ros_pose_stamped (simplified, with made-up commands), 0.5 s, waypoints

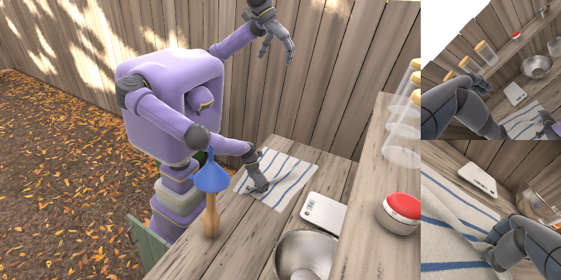R 526 -29 895, 0 0 -100, 92 -40 0, 0, tips 17 26 104, 26 37 105, 7 37 105. L 470 41 1461, 0 0 -100, -100 1 0, 83, tips 17 11 104, 26 -92 107, 7 -92 107. Camera 754 -744 1685, -47 67 -58, 82 58 0
right_pose: {position: {x: 0.5262, y: -0.0292, z: 0.8950}, orientation: {x: -0.837, y: -0.548, z: 0.001, w: 0.002}}
right_gripper: {position: 0.0000}
right_thumb: {thumb_x: 0.0171, thumb_y: 0.0263, thumb_z: 0.1044}
right_index: {index_x: 0.0263, index_y: 0.0375, index_z: 0.1048}
right_middle: {middle_x: 0.0072, middle_y: 0.0375, middle_z: 0.1048}
left_pose: {position: {x: 0.4699, y: 0.0408, z: 1.4612}, orientation: {x: 0.704, y: -0.710, z: -0.001, w: 0.001}}
left_gripper: {position: 0.0826}
left_thumb: {thumb_x: 0.0168, thumb_y: 0.0108, thumb_z: 0.1042}
left_index: {index_x: 0.0263, index_y: -0.0918, index_z: 0.1066}
left_middle: {middle_x: 0.0072, middle_y: -0.0918, middle_z: 0.1066}

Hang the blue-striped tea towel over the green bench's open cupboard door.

right_pose: {position: {x: 0.5128, y: -0.0356, z: 0.9839}, orientation: {x: -0.879, y: -0.475, z: 0.024, w: 0.025}}
right_thumb: {thumb_x: 0.0201, thumb_y: 0.0500, thumb_z: 0.0951}
right_index: {index_x: 0.0263, index_y: 0.0242, index_z: 0.0959}
right_middle: {middle_x: 0.0072, middle_y: 0.0312, middle_z: 0.1009}
left_pose: {position: {x: 0.4703, y: 0.0409, z: 1.4611}, orientation: {x: 0.704, y: -0.710, z: -0.001, w: 0.001}}
